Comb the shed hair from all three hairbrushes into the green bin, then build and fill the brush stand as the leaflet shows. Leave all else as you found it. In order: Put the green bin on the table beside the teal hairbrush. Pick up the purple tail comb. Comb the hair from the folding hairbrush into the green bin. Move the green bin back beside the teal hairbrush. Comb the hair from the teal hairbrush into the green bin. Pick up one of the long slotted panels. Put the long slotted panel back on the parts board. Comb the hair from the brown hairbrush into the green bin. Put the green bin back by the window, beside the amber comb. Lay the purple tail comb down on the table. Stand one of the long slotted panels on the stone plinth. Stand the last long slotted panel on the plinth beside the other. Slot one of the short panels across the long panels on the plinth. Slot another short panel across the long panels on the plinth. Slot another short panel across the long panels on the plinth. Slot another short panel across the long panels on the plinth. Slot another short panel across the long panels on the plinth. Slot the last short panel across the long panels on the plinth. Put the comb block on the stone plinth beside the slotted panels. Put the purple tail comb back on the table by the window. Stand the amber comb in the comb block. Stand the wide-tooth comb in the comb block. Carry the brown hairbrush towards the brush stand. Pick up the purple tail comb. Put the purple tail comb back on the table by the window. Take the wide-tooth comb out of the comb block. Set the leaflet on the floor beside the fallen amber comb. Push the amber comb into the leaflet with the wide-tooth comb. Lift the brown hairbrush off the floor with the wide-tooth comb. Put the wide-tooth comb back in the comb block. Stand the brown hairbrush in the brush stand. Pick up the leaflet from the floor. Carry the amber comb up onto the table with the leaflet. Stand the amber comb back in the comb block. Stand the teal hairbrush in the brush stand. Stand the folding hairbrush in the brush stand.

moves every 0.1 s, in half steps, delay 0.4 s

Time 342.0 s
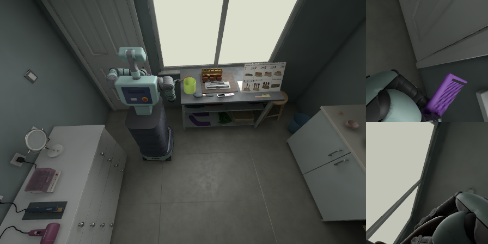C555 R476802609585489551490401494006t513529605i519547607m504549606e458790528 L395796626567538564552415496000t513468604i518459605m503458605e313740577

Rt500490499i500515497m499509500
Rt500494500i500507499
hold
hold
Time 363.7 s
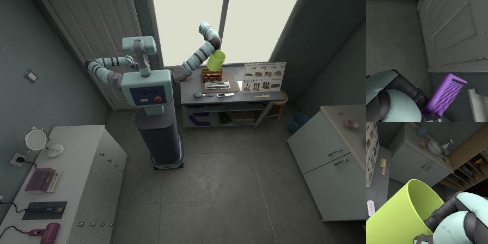C555 R558689564498600498580500441000t512533604i516543605m505543606e549637504 L385729580559538571552414503000t513468604i518459605m503458605e315675509

B457447525
B459449524
B461451523
B463454522
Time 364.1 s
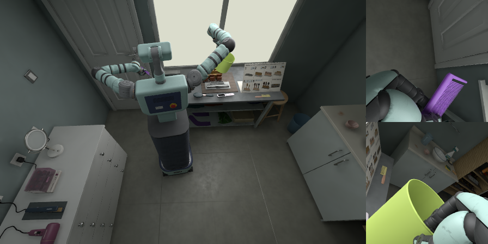C555 R575688556498600498585501447000t512533604i516543605m505543606e571637497 L402729559553538576551414507000t513468604i518459605m503458605e338675483

B466458520
B470463517
B474468515
B478473513
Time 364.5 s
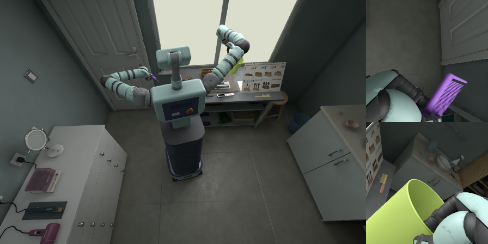C555 R592689551498600498589501454000t512533604i516543605m505543606e592637492 L420728541547538580551415511000t513468604i518459605m503458605e361675460

B482478511
B487483508
B492490505
B496496502
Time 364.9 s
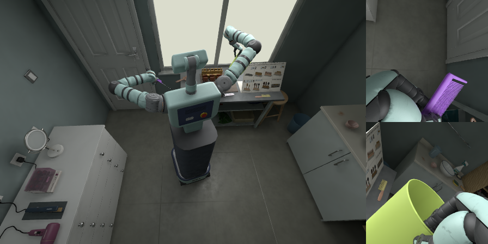C555 R605689547498600498591501459000t512533604i516543605m505543606e608637489 L433728528543538582550415514000t513468604i518459605m503458605e379675444

B498496502
B498489504
B497481507
B495473511
